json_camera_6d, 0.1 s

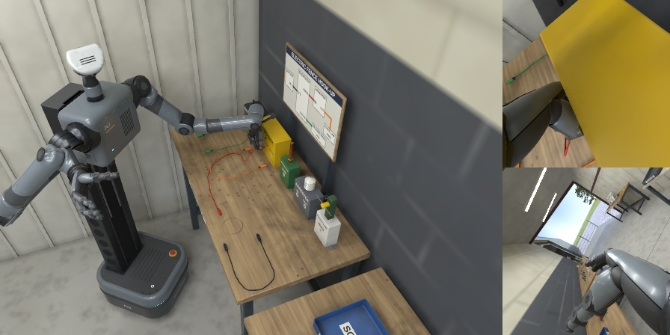R -408 67 1094, 95 9 -31, -26 76 -59, 96, tips 17 -13 122, 29 106 123, 6 107 125, -18 107 121. L 46 -107 2072, 24 93 26, 37 16 -92, 6, tips 16 -36 123, 25 -59 124, 6 -58 124, -14 -43 56. Base. Camera 2246, -1 -74 -68
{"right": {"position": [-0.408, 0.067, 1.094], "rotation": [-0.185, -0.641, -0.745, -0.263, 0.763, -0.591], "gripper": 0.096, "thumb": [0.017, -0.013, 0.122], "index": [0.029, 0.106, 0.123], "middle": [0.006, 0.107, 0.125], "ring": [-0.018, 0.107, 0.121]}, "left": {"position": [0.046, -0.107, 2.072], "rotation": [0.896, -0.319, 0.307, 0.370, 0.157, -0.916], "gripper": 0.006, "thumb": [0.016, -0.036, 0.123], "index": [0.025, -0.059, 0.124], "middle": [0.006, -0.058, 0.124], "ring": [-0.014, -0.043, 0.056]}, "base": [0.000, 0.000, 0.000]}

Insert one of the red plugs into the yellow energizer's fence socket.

{"right": {"position": [-0.407, 0.067, 1.094], "rotation": [-0.185, -0.641, -0.745, -0.263, 0.763, -0.591], "gripper": 0.096, "thumb": [0.017, -0.013, 0.122], "index": [0.029, 0.106, 0.124], "middle": [0.006, 0.107, 0.125], "ring": [-0.018, 0.107, 0.121]}, "left": {"position": [0.047, -0.108, 2.072], "rotation": [0.897, -0.305, 0.321, 0.379, 0.152, -0.913], "gripper": 0.000, "thumb": [0.024, -0.078, 0.098], "index": [0.023, -0.036, 0.113], "middle": [0.006, -0.037, 0.112], "ring": [-0.013, -0.043, 0.056]}, "base": [0.000, 0.000, 0.000]}
